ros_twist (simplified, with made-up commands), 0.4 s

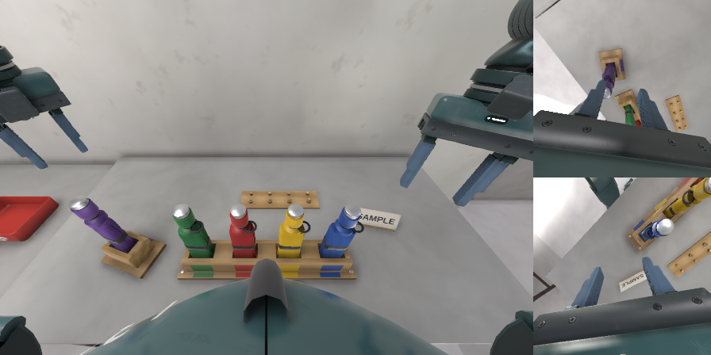R 304 -251 285, -20 12 -97, 50 87 1, 60. L 380 361 292, -1 0 -100, 77 -64 -1, 48. Base. Head 0 45. Camera 111 0 498, 71 0 -71, 0 -100 0

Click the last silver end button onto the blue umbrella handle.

right_twist: {linear: {x: -0.008, y: -0.221, z: 0.015}, angular: {x: -0.23, y: -0.40, z: 0.00}}
right_gripper: {position: 0.060}
left_twist: {linear: {x: 0.000, y: 0.000, z: 0.000}, angular: {x: 0.00, y: 0.00, z: 0.00}}
left_gripper: {position: 0.048}
cmd_vel: {linear: {x: 0.000, y: 0.000}, angular: {z: 0.000}}
head: {pan: 0.00, tilt: 0.00}
